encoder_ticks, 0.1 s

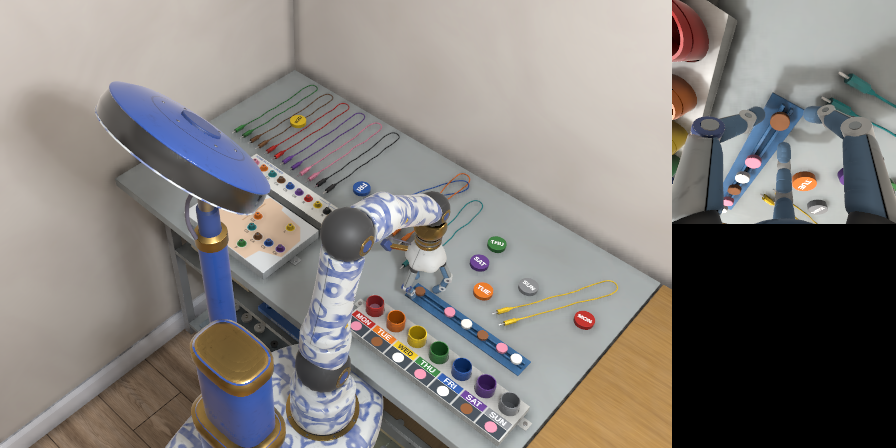R joints -5 5 -3 120 0 55 3, 410 15 31, -1 0 -100, 100 -2 -1, 51, tips 0 -33 147, 29 17 147, -29 17 147. Torso joints 346. Base. Camera -616 -625 1487, 52 46 -73, 68 -74 2
1986,2105,2014,3412,2049,2678,2086,51,0,-33,147,29,17,147,-29,17,147,346,0,0,2048

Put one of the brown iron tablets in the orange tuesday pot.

1986,2111,2014,3421,2050,2663,2085,29,0,-21,147,18,11,147,-18,11,147,346,0,0,2048
